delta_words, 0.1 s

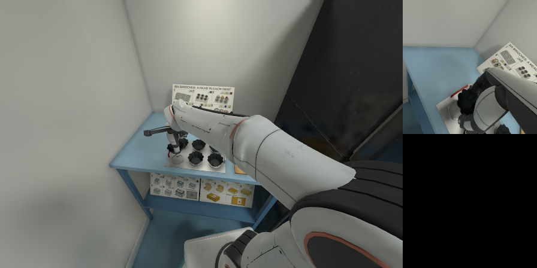R -131 484 491, 1 100 -1, -33 1 94, 42, tips 21 21 177, 21 107 178, 9 62 103, -14 57 92, -30 56 83. Base. Head -10 39. Camera 1441, 0 63 78, 100 0 0

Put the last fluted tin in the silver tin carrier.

R left 1 down 4 close 3t500501500i500498500m500500499r500500500l500500500
